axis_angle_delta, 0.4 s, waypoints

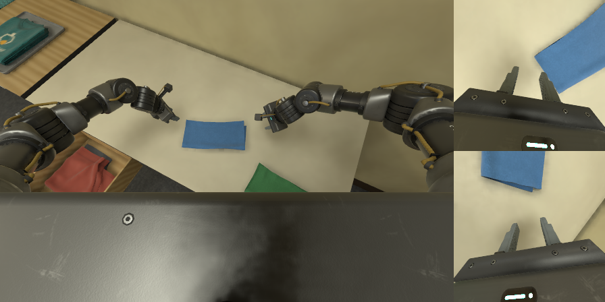R 571 -169 276, 36 20 -91, 84 36 41, 44. L 614 240 269, 35 -22 -91, -77 -63 -14, 44. Base. Head 0 66. Camera 110 0 996, 41 0 -91, 0 -100 0

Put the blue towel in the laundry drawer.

right position: -5.4 -4.2 0.7; rotation: 0.23 0.08 -0.97 26.3; gripper: 4.6
left position: -2.4 1.4 0.5; rotation: -0.19 0.04 0.98 22.9; gripper: 4.6
base: 0.0 0.0 0.0
head: 0.1 -0.1
